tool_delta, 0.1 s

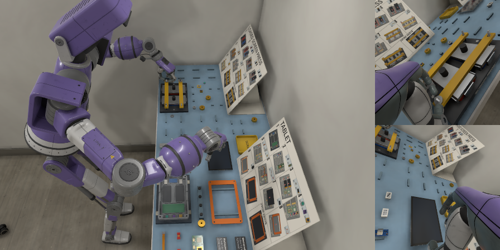R 104 989 763, 0 100 0, 49 0 87, 36, tips 15 11 112, 15 82 114, 6 43 74, -10 40 66. L -109 1079 1317, -2 100 -3, -93 -1 37, 11, tips 18 -28 107, 18 -64 108, 6 -44 67, -10 -41 60. Base. Camera 1112, 0 74 68, 100 0 0

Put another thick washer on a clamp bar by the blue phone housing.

R500500500t500500500i499500499m500500500r500500499 L500499493500500500502t499502499i499496499m500500506r500500504 B500500500
